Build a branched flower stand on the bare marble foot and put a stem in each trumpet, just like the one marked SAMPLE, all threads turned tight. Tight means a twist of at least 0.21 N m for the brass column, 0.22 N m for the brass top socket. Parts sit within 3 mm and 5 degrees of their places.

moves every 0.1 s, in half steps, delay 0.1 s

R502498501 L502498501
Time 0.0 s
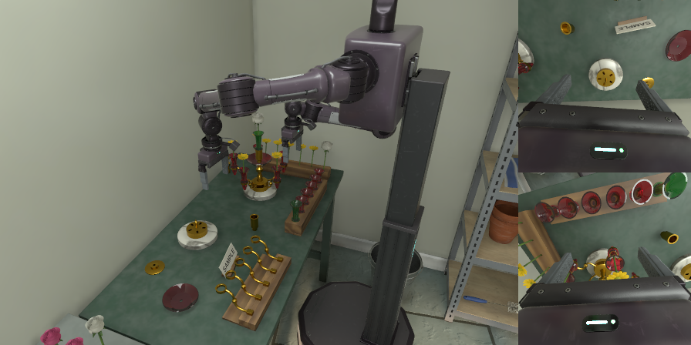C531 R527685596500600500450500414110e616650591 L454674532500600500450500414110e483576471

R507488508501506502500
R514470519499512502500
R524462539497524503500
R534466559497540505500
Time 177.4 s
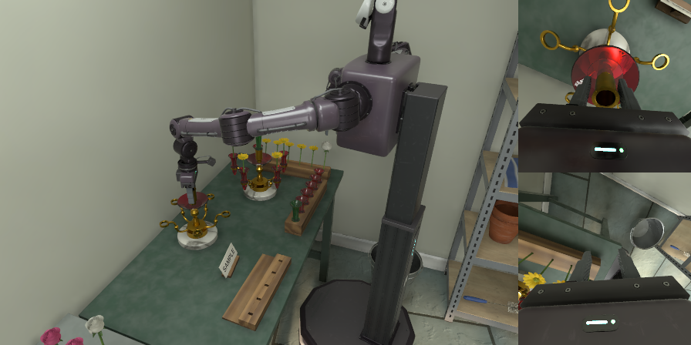C531 R584702682500600500600500508044e648600662 L428701543500600500501500400045e479608494

hold
hold
hold
L504498499500508500500
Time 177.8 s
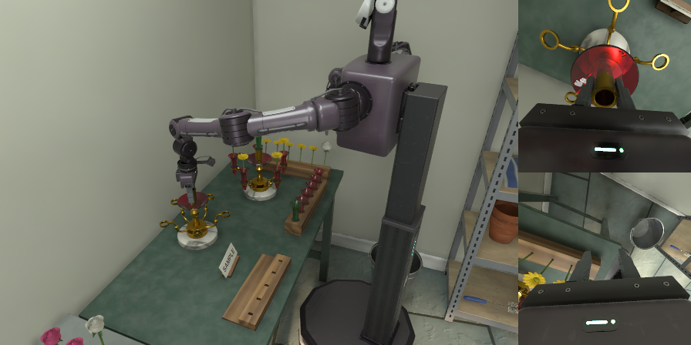C531 R584702682500600500600500508044e648600662 L428701543500600500501500400034e479608494

L504500499500546500500
L504500499500588500500
L504500499500606500500
L504500499500608500500
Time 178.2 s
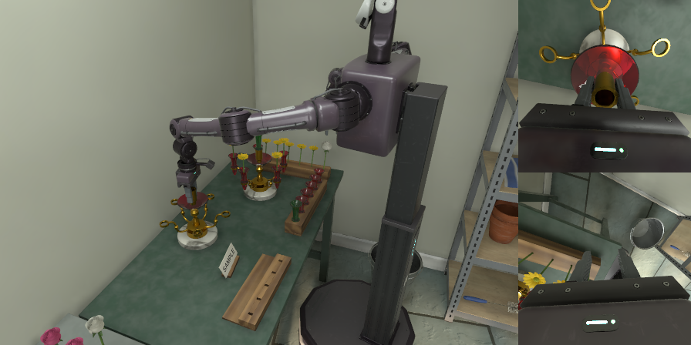C531 R584702682500600500600500508044e648600662 L428701543500600500457500410034e479606495

L503500497500608500500e499480513
L503498497500608500500
L503500497500608500500
L501500497500608500500
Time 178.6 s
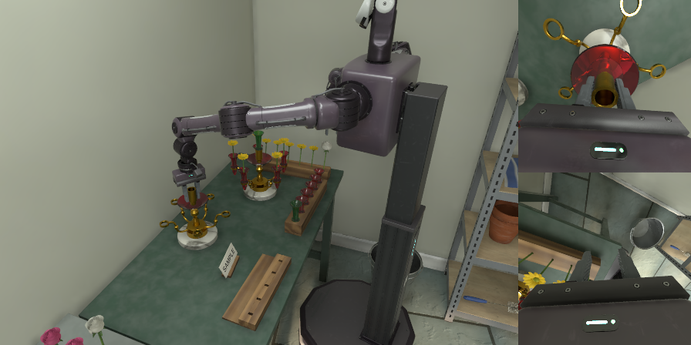C531 R584702682500600500600500508044e648600662 L428701543500600500404500471034e478602496

L501500497500608500500
L501500497500608500500e498480518
L501500497500608500500
L501500497500608500500e497496510
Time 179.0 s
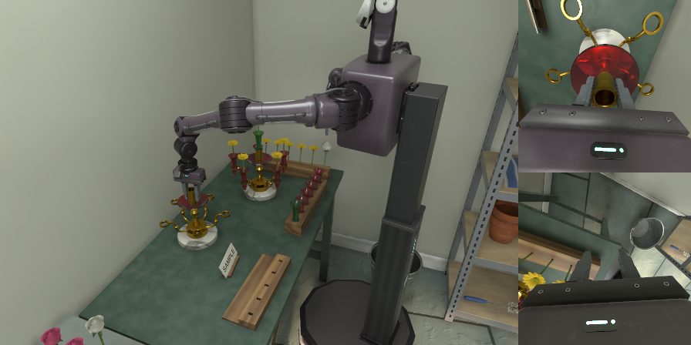C531 R584702682500600500600500508044e648600662 L429701543500600500409500542034e478598497

L501500497500608500500
L501500497500608500500e499502509
L501500497500608500500e501506508
L501500497500610500500e498504507
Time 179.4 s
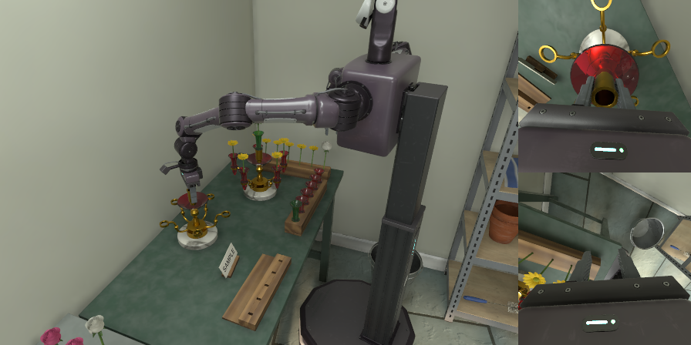C531 R584702682500600500600500508044e648599662 L429701543500600500470500595034e478597497

L501500497500608500500e498504507
L499498498500608500500e499504509
L499498498500608500500e499504509
L500498500500608500500e499508509
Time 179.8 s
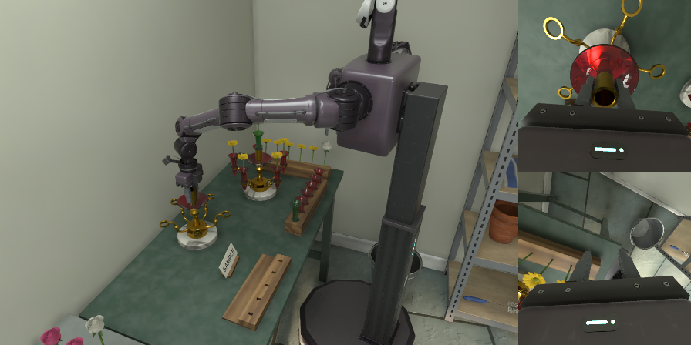C531 R584702682500600500600500508044e648599662 L429701542500600500560500580034e478597497

L502498499500610500500
L502498499500608500500e500496513
L502500499498608501500e497506510
L502500499500608500500
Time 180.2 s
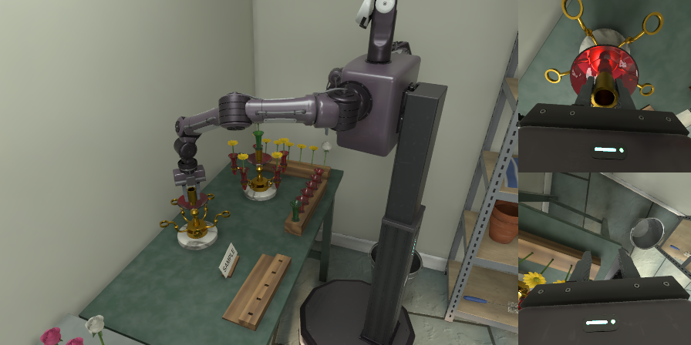C531 R584702682500600500600500508044e648600662 L429701542500600500598500520034e478597497

L502500499500608500500
L502500499500602500500
L502498499500562500500
L502498499500520500500
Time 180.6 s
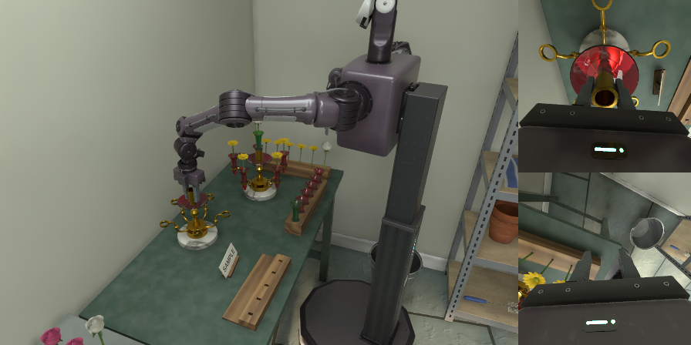C531 R584702682500600500600500508044e648599662 L428701542500600500582500442034e478594499

hold
hold
L502498499500500500510
hold
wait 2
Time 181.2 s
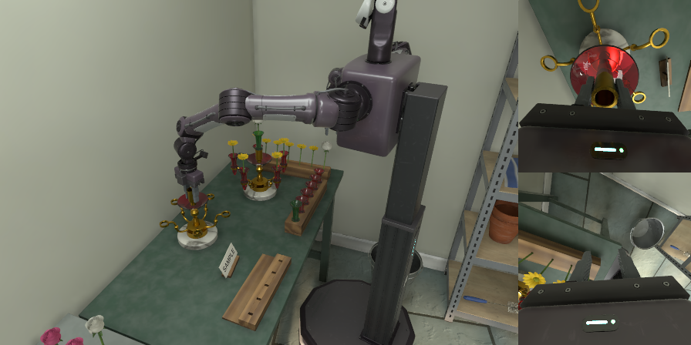C531 R584702682500600500600500508044e648600662 L428701542500600500576500435034e478594499

hold
L503500497
L503500497500474500500
L503500497500430500500
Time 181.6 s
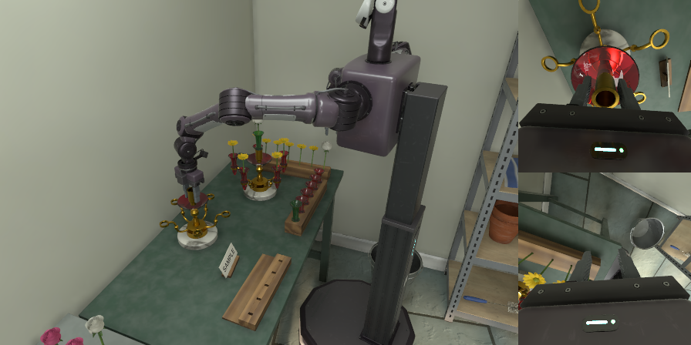C531 R584702682500600500600500508044e648600662 L429701543500600500578500437044e478594499

L500500496500402500500
L500498496500394500500
L501498497500392500500
L501500497500392500500
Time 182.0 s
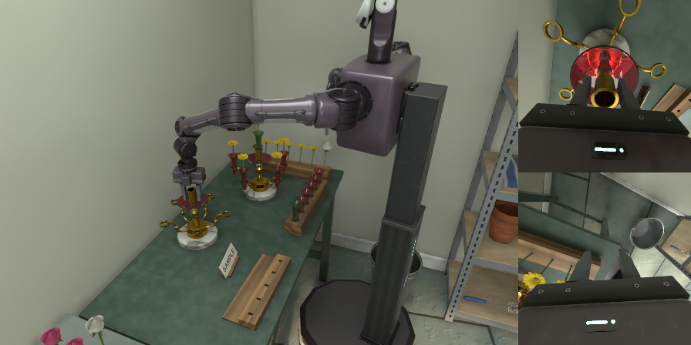C531 R584702682500600500600500508044e648600662 L428701543500600500600500506044e478599497

L503500497500392500500
L503498497500392500500
L501498497500392500500
L502500499500392500500
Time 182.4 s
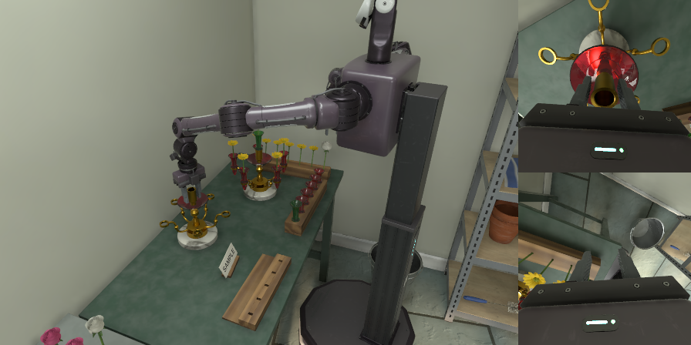C531 R584702682500600500600500508044e648600662 L428701543500600500562500578044e479604495

L502500499498392501500
L503498497498392501500
L503498497501392502500
L501500497501392502500e500506506
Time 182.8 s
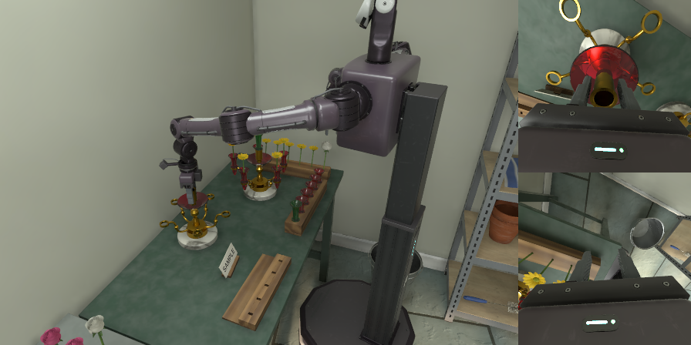C531 R584702682500600500600500508044e648600662 L429701543500600499494501600044e479607495

L501500497500392500500
L502498499500392500500e499502513
L503500497500392500500e499498509
L502496499500394500500
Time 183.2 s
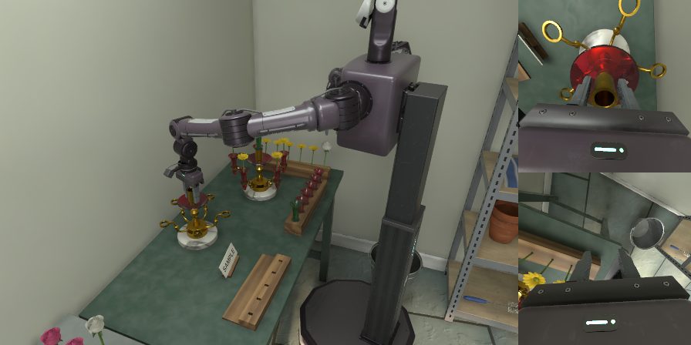C531 R584702682500600500600500508044e648600662 L428701543500600500416500554044e479608494

L503498497500392500500e501502508
L503500497500392500500e501496508
L501498497501392502500
L501498497500392500500e501502508
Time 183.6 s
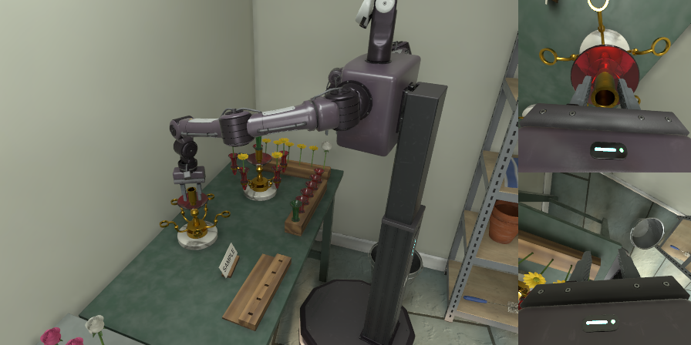C531 R584702682500600500600500508044e648600662 L428701543500600500403500475044e479608494

L503500497502392499500
L502498499501392502500e500498506
L503500497500392500500
L502496499500392500500e499500513
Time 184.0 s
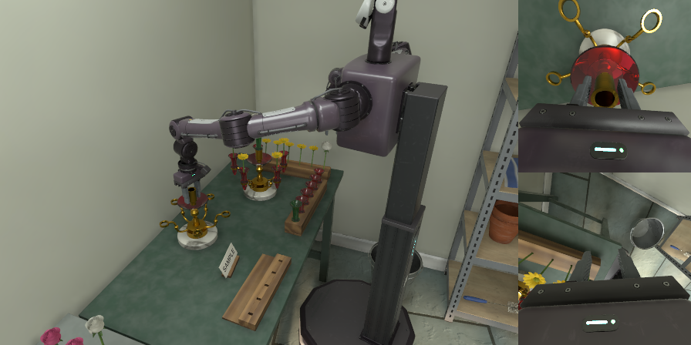C531 R584702682500600500600500508044e648599662 L428701543499600500454499411044e479608494

L503500497500418500500
L502498499502462499500
L503500497502490499500
hold
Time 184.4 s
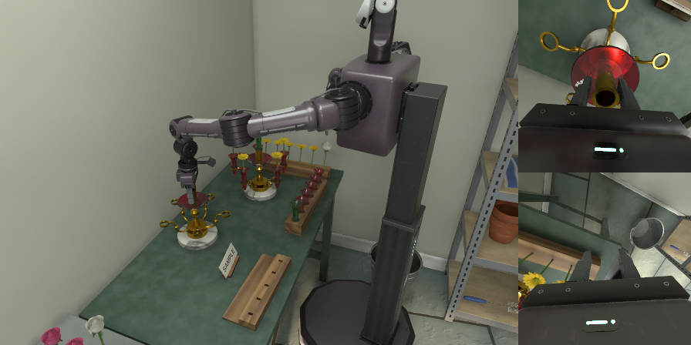C531 R584702682500600500600500508044e648600662 L429701543500600500501500400044e479609494

L501498497500502500496
hold
hold
hold
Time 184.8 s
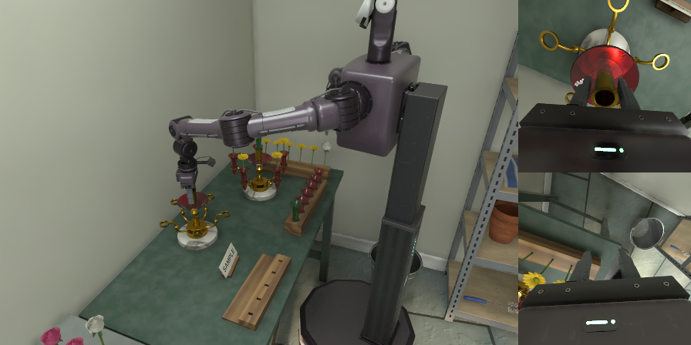C531 R584702682500600500600500508044e648600662 L428701543500600500500500400043e479609494

L503498497500500500496
hold
L501500497500500500496
hold
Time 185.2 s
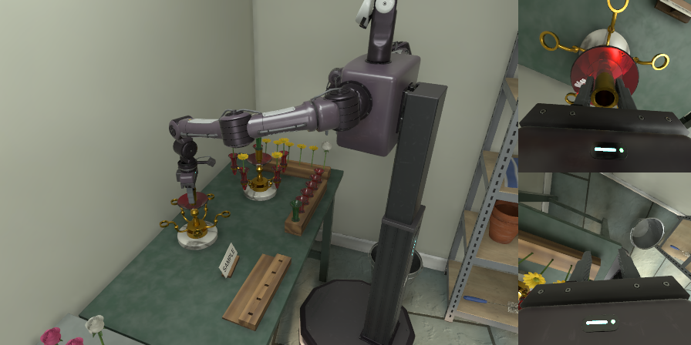C531 R584702682500600500600500508044e648600662 L429701543500600500500500400034e479609494

L501500497500500500496
hold
L501500497500524500500
L501500497500568500500e498486511
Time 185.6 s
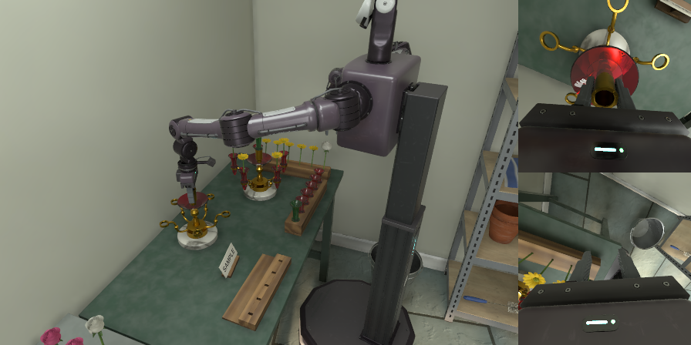C531 R584702682500600500600500508044e648599662 L429701543500600500493500400034e479608494

L501500497500598500500
L502500499500606500500
L502500499500608500500
L502500499500608500500e497480516
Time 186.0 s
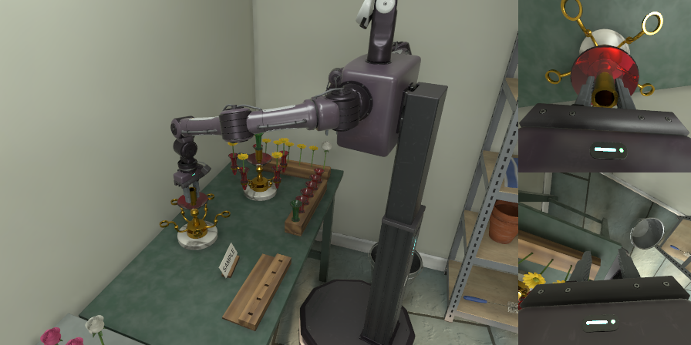C531 R584702682500600500600500508044e648600662 L429701543500600500424500435034e479605495

L502500499500608500500
L502500499500608500500
L502500499500608500500
L502500499500608500500
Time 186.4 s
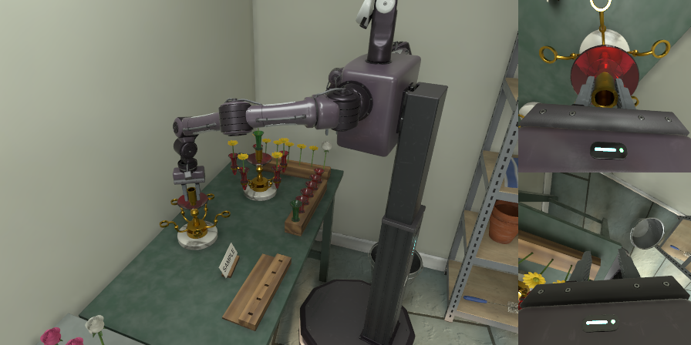C531 R584702682500600500600500508044e648600662 L429701543500600500400500502034e478601496

L502500499500608500500
L502500499500608500500
L502500499500606500500e500498511
L502500499500608500500
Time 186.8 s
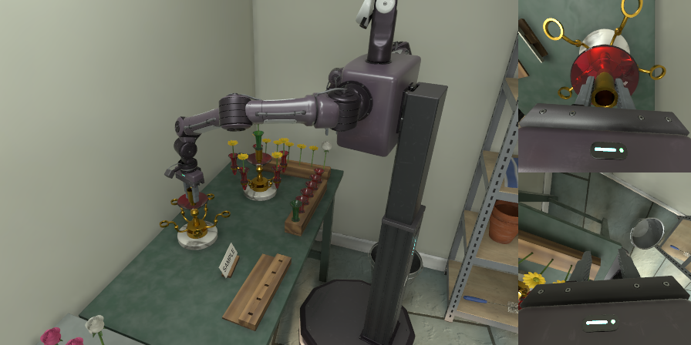C531 R584702682500600500600500508044e648600662 L428701543500600500442500581034e478598497

L502500499500608500500e499502509
L502500499500606500500e500510506
L501500497500608500500
L501500497500608500500e500498511
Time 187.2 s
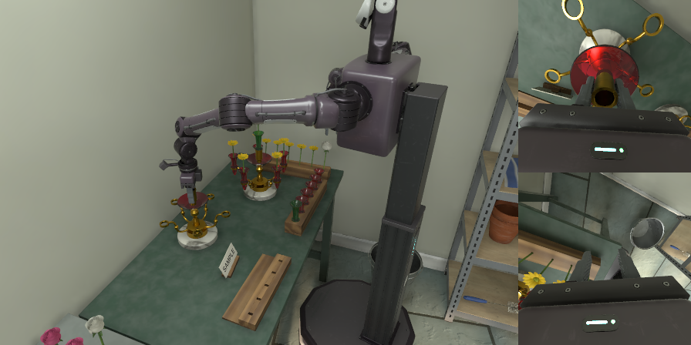C531 R584702682500600500600500508044e648600662 L428701543500600500511500599034e478598497

L502500499500606500500e498508507
L502500499500606500500e498512505
L502500499500608500500
L501500497500610500500e500500511
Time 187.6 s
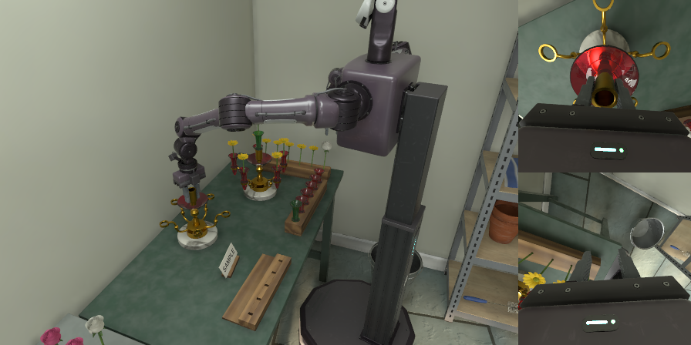C531 R584702682500600500600500508044e648599662 L428701543500600500586500551033e478597497

L503498497498584501496
L503498497500540500506
hold
hold
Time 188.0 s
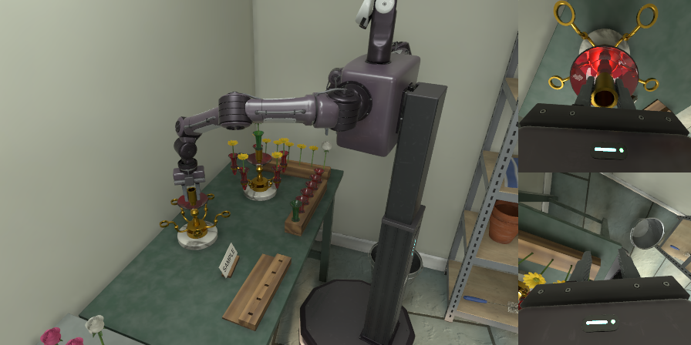C531 R584702682500600500600500508044e648600662 L429701543500600500599500515034e478597498

hold
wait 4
L501498497500530500500e498510507
L501498497500554500500
L501498497500540500500
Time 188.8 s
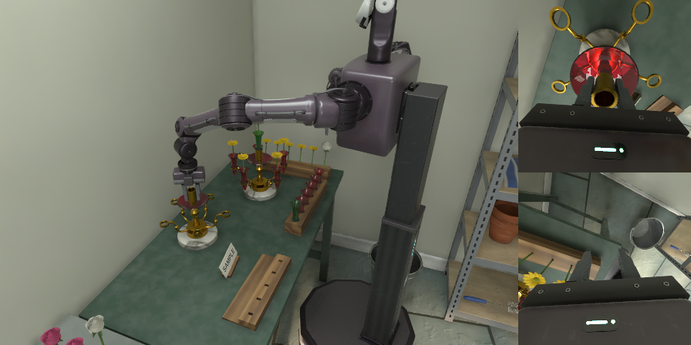C531 R584702682500600500600500508044e648599662 L429701543500600500600500495034e478597498

hold
hold
hold
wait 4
L501498497500530500500
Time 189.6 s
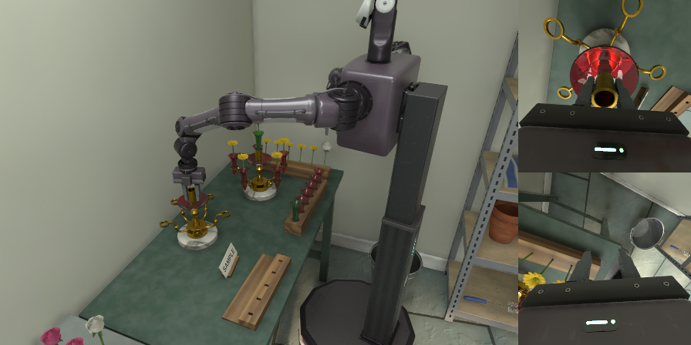C531 R584702682500600500600500508044e648599662 L429701543500600500599500489033e478597498

L501498497500554500500
L501498497500538500506
L501498497500516500500
L501498497500506500506
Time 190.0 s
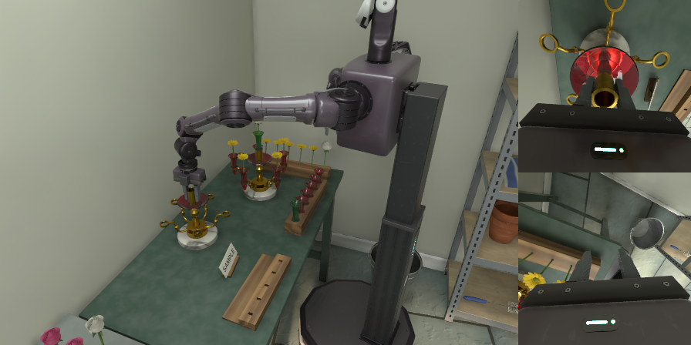C531 R584702682500600500600500508044e648599662 L429701543500600500593500464034e478595499

hold
hold
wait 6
L501498497500530500500
L501498497500554500500
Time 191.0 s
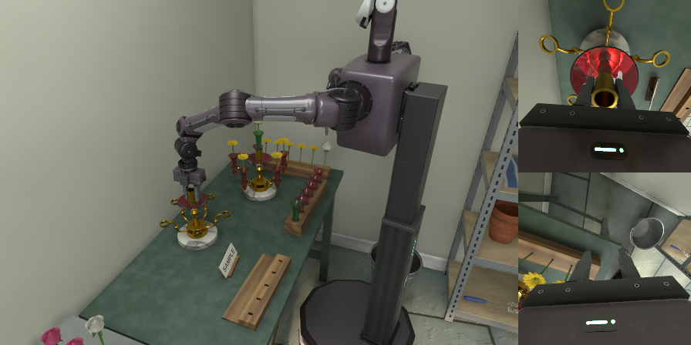C531 R584702682500600500600500508044e648599662 L429701543500600500592500461034e478595499

L501498497500540500500
hold
hold
L501498497500520500504
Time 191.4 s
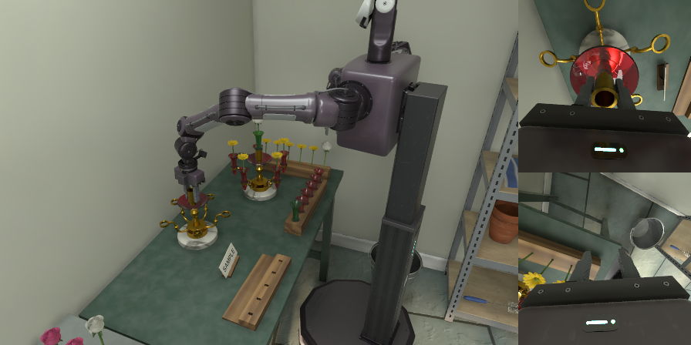C531 R584702682500600500600500508044e648599662 L429701543500600500581500441034e478594499

L501498497500534500500
L501498497500524500500
hold
hold
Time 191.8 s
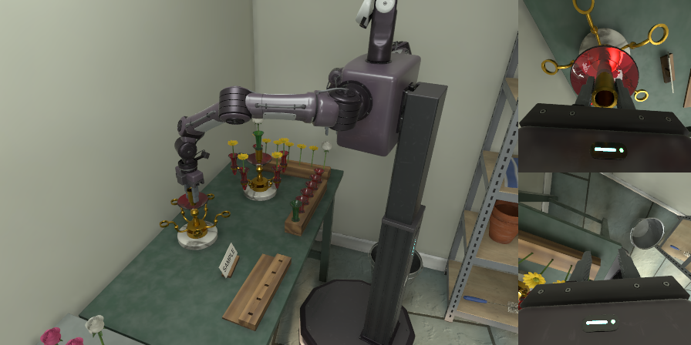C531 R584702682500600500600500508044e648599662 L429701543500600500570500429033e479593500

L501498497502500499504
hold
hold
L502498499500518500500
L502498499500532500500
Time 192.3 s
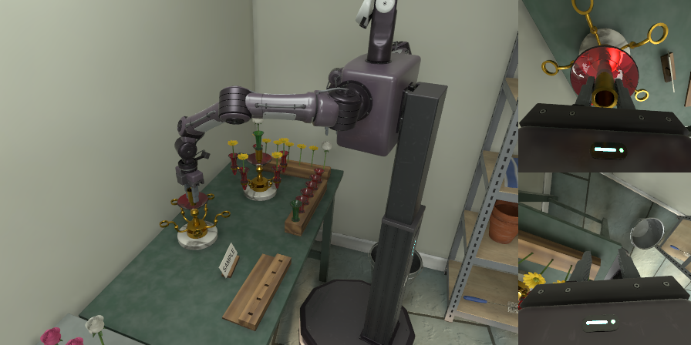C531 R584702682500600500600500508044e648599662 L429701543500600500567500425033e479592500

L501498497500524500500
hold
hold
L501498497500504500512
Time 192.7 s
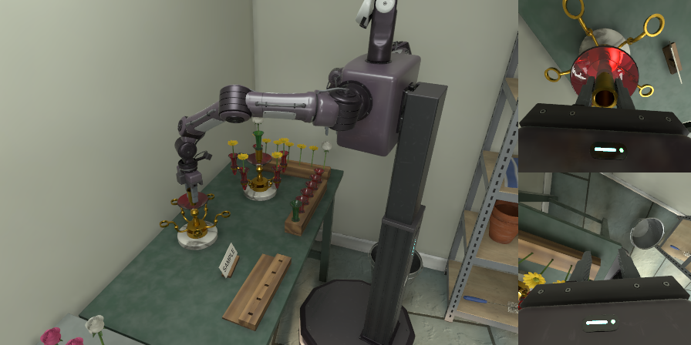C531 R584702682500600500600500508044e648599662 L429701543500600500560500420033e479592500

hold
hold
hold
hold
hold
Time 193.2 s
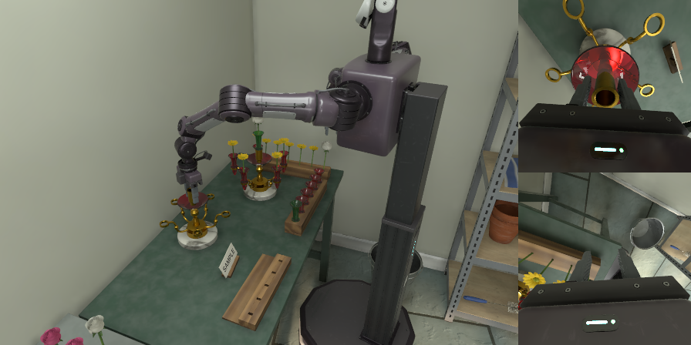C531 R584702682500600500600500508044e648599662 L428701543500600500559500419045e479592500

L503496497
L501476497
L501454497500500500518
L506442500
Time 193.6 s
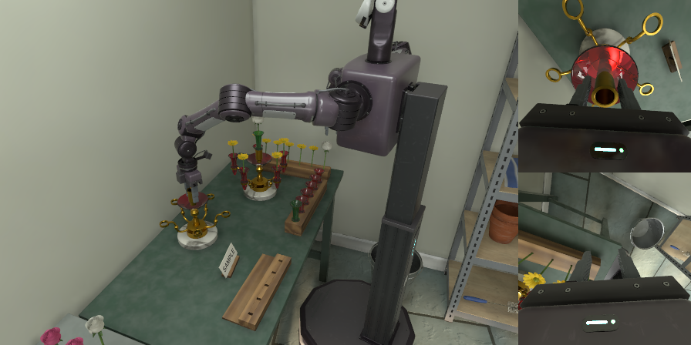C531 R584702682500600500600500508044e648599662 L428697543500600500558500419045e479589499

L517442500502500499500
L548460508503498497500
L580482513504496494500
L596502517504496494500
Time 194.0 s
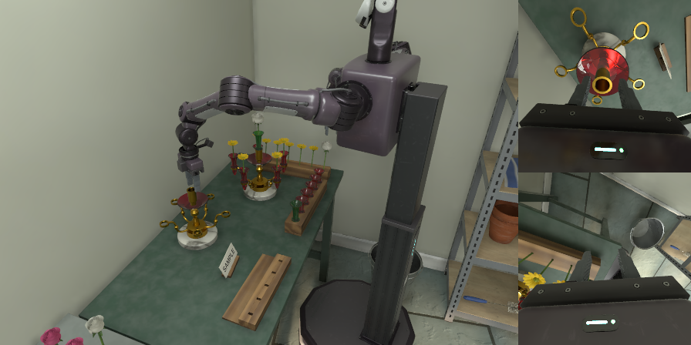C531 R584702682500600500600500508044e648599662 L436687544501600501559500419061e480583492

L603514517504496494500
L603518519504496494500
L601520518504496494500
L601520518506496493500
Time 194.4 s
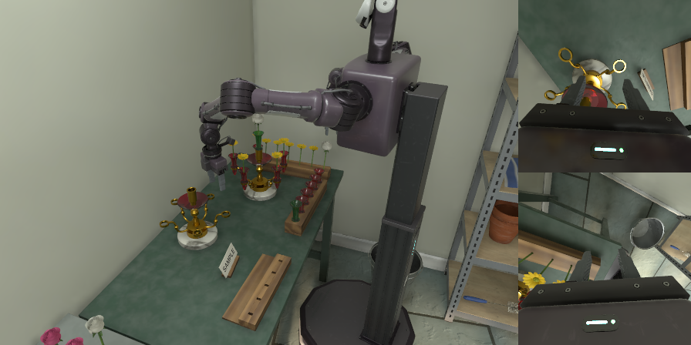C531 R584702682500600500600500508044e648599662 L458690549505600504562500421063e481585485

L603520517506494493500
L603518519504494494500
L601518520504496494500
L601518520506496493500
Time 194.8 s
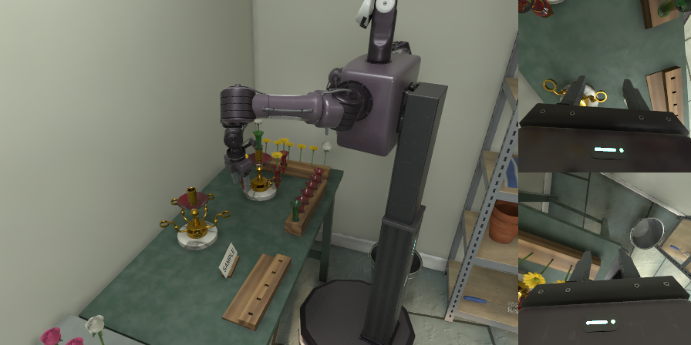C531 R584702682500600500600500508044e648599662 L478694553508599508565501424063e481588483

L603520517506496493500
L601520518506496493500e494540513
L601518518504496494500
L601518518504496494500
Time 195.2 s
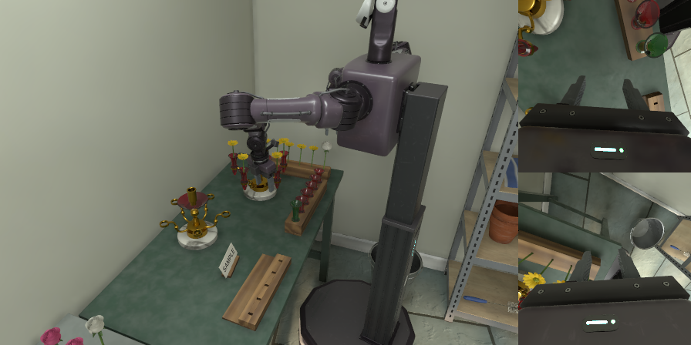C531 R584702682500600500600500508044e648599662 L503700558513598512567500426063e480596487

L599518519506496493500
L599520519506496493500
L594520516504496494500
L571524512505498496500
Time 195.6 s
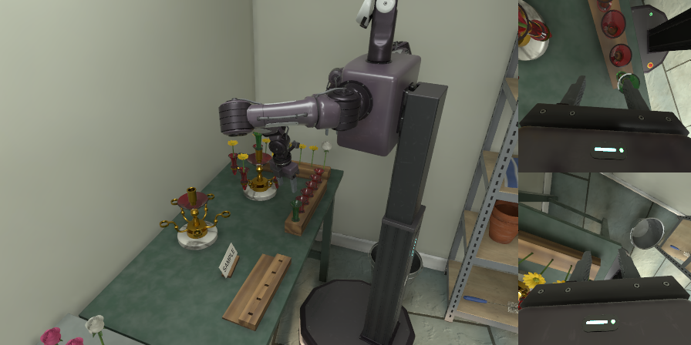C531 R584702682500600500600500508044e647599662 L526704563517597516570500428063e478603497

L544530505504498499500
L522534500
L508532499
L501518497
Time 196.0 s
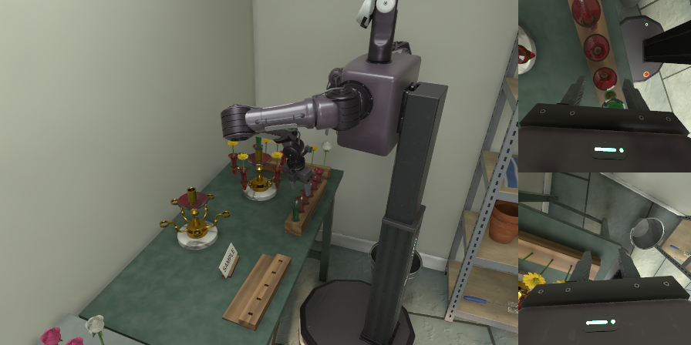C531 R584702682500600500600500508044e647599663 L534711564518597518571500429063e479609502

hold
hold
hold
L501518497
